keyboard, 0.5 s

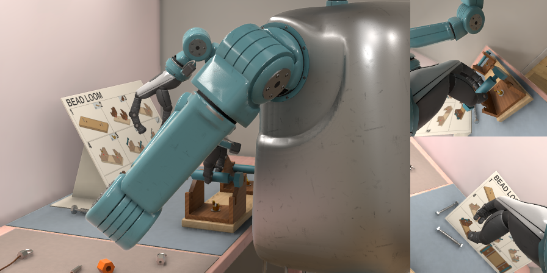R -123 276 1525, 0 100 0, -98 0 20, 33, tips 15 23 124, 24 71 125, 6 71 125. L 15 348 1375, -9 94 34, -33 29 -90, 17, tips 14 -30 124, 24 -62 126, 6 -63 125. Base. Camera 471, 0 19 98, 100 0 0

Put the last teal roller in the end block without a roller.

R> x1 L> d1 f19 x15
